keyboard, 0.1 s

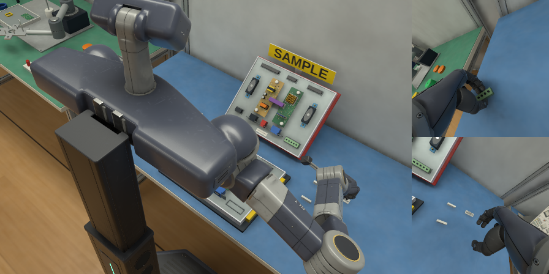R 420 1025 700, 0 100 0, 77 0 63, 40, tips 15 20 124, 24 74 125, 6 74 125, -10 40 66, -21 39 59. L -324 1162 1419, 0 100 -1, 7 -1 -100, 19, tips 16 -30 125, 23 -65 126, 7 -63 126, -10 -40 66, -21 -39 59. Base. Camera 1978, 1 73 68, 100 -1 0

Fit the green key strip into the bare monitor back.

L> x19 thumb 0 -2 1 middle 0 1 1
